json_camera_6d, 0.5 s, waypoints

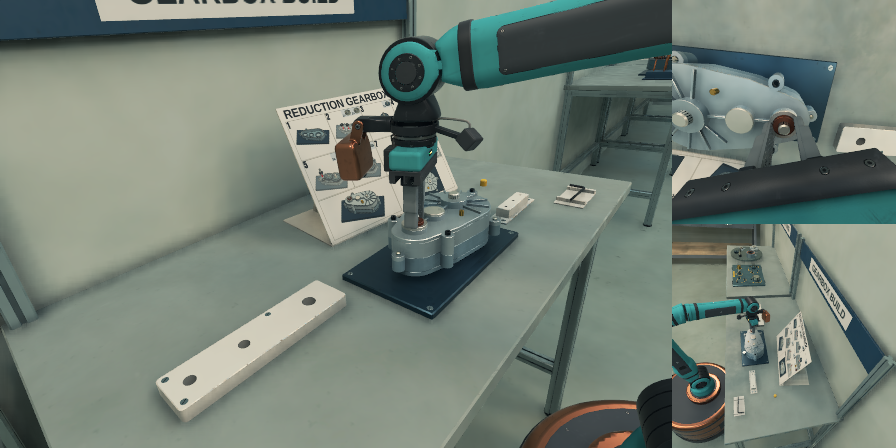R 128 -13 639, 8 90 42, -42 41 -81, 29. Camera 382, -8 -90 -42
{"arm": {"position": [0.128, -0.013, 0.639], "rotation": [0.903, 0.113, -0.415, -0.422, 0.415, -0.806], "gripper": 0.029}}

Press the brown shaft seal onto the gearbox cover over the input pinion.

{"arm": {"position": [0.128, -0.015, 0.638], "rotation": [0.903, 0.111, -0.415, -0.422, 0.415, -0.806], "gripper": 0.044}}
